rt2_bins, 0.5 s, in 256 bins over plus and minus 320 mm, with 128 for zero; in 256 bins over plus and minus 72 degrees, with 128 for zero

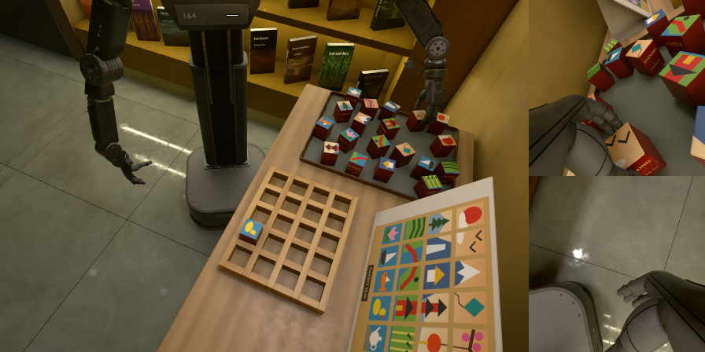R 179 -331 550, -40 68 -61, 43 -45 -78, 81, tips 13 -10 103, 18 89 104, 3 90 105, -11 90 102, -24 88 86. L 294 659 917, 0 0 -100, -100 -2 0, 51, tips 13 -7 105, 20 -71 106, 6 -71 106, -9 -34 55, -18 -33 50. Base. Camera 992 21 1608, -58 10 -81, 12 99 4

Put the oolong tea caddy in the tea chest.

0 128 128 128 128 128 128 0 128 128 128 128 128 128 128 128 128 128 128 128 128 128 128 128 128 128 128 128 128 134 128 126 128 128 131 128 128 131 128 128 128 128 128 128 128 128 128 128
